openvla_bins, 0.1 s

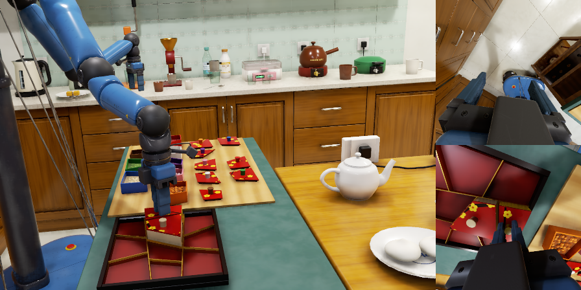R -138 156 1077, 5 95 30, -55 -23 80, 17. L -401 -285 2148, 5 95 30, 57 22 -79, 94. Base. Camera 531, -5 -95 -31

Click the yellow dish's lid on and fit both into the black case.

128 128 128 128 128 128 0 128 128 128 128 128 128 255 128 128 128
